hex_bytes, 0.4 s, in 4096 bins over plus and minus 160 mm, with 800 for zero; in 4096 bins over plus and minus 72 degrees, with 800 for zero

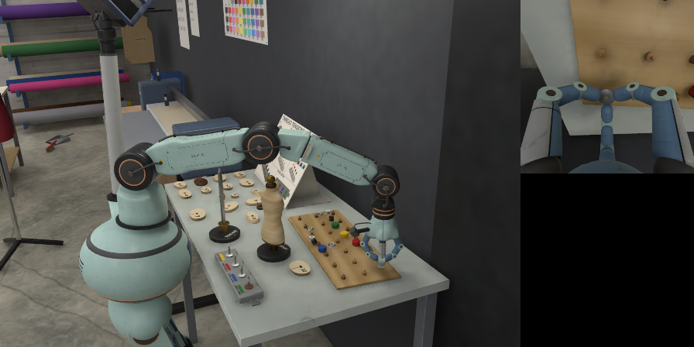R 315 746 1208, 0 100 0, 22 0 97, 20, tips 0 -19 132, 16 8 132, -15 8 132. Base. Camera 782, -2 35 94, 100 5 0

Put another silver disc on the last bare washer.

92777A6758047FD869F67800800800800800800800800800800800800
